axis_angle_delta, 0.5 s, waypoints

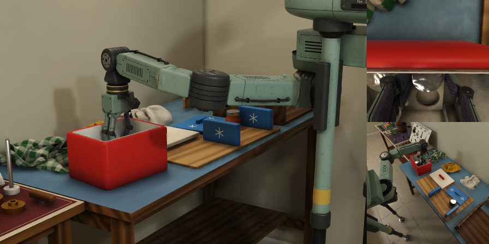R 671 348 85, 1 1 -100, 2 -100 -1, 55. Base. Camera -694 1450 596, 68 -69 -25, -71 -70 -2

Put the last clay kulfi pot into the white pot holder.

position: 0.0 -1.1 7.2; rotation: -0.76 0.64 0.10 0.7
base: -0.1 0.0 0.0
